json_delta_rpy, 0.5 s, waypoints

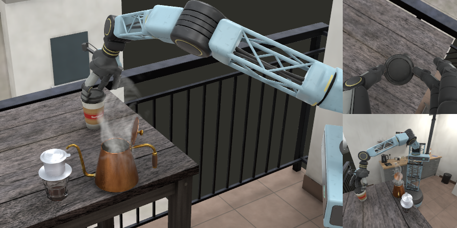R 948 -400 1146, 40 -11 -91, -28 -96 0, 70, tips 0 -49 176, 30 94 176, 0 44 178, -30 95 176. Camera 316 1315 2062, 18 -86 -49, -98 -21 2

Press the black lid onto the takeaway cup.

{"arm": {"position": {"x": 2.3, "y": -0.9, "z": -18.6}, "rotation": {"roll": -0.1, "pitch": -0.3, "yaw": 0.0}, "grip": 0.36, "thumb": {"thumb_x": 0.0, "thumb_y": 8.6, "thumb_z": -0.9}, "index": {"index_x": 0.0, "index_y": 0.1, "index_z": -0.1}, "middle": {"middle_x": 0.0, "middle_y": -13.9, "middle_z": -2.0}, "ring": {"ring_x": 0.0, "ring_y": -0.1, "ring_z": 0.1}}}
